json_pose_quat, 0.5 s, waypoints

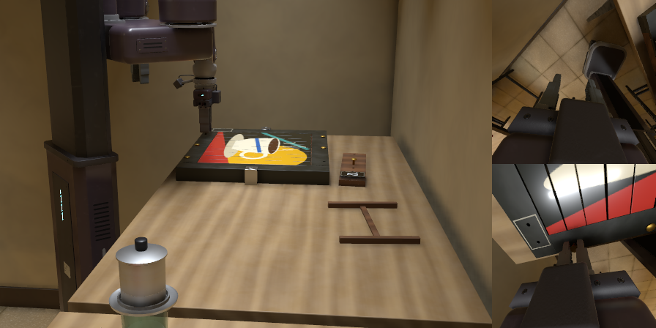R 295 144 56, 0 0 -100, -70 -71 0, 13. L 195 382 186, 0 0 -100, 0 -100 0, 50. Base. Camera -650 -1472 456, 54 80 -26, 83 -56 0
{"right": {"position": [0.295, 0.144, 0.056], "rotation": [0.001, 0.925, -0.380, 0.000], "gripper": 0.013}, "left": {"position": [0.195, 0.382, 0.186], "rotation": [0.001, 1.000, 0.001, 0.001], "gripper": 0.050}, "base": [0.000, 0.000, 0.000]}

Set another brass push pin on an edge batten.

{"right": {"position": [0.295, 0.144, 0.049], "rotation": [0.000, 0.928, -0.374, -0.002], "gripper": 0.000}, "left": {"rotation": [-0.002, 1.000, 0.001, 0.000]}}
